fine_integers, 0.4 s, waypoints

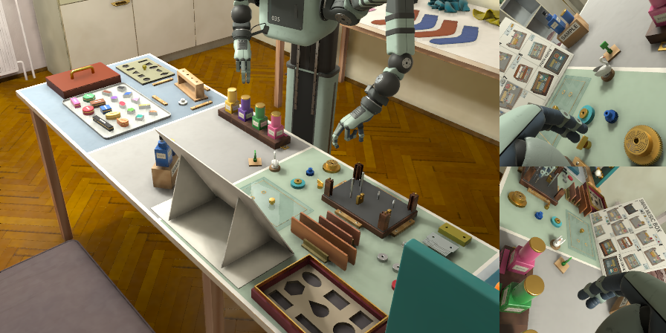R 350 -12 192, -1 1 -100, 82 57 0, 72, tips 13 -3 104, 20 81 105, 5 82 105, -8 33 55. L 420 413 112, -1 0 -100, -81 59 1, 72, tips 12 3 105, 20 -81 106, 5 -81 106, -8 -34 55. Base. Camera 1724 953 942, -68 -47 -56, -57 82 0
35007,-1183,19223,-14475,-27776,-56,7180,1252,-296,10421,1994,8107,10542,527,8181,10486,-825,3349,5527,41998,41277,11182,14241,-27895,-51,7150,1239,302,10457,1976,-8102,10569,510,-8114,10552,-843,-3398,5517,0,0,0

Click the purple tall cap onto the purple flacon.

done
